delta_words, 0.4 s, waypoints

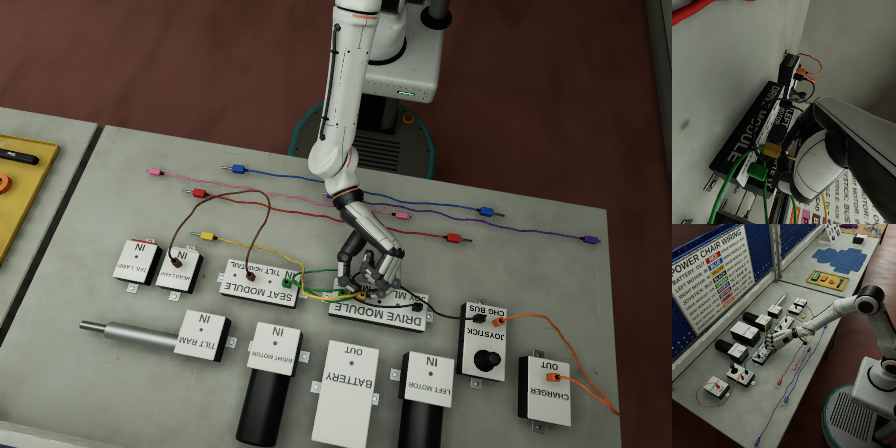R 65 851 180, -27 38 -88, 96 -1 -29, 0, tips 24 50 155, 26 80 157, 9 62 93, -14 58 83, -30 58 75. Base. Camera 1790, 1 93 37, 100 -1 0

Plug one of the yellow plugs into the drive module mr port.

R left 1 down 12 away 1 tipright 2 close 1t503513494i503487492m500502496r500502497l500501498 B500500500
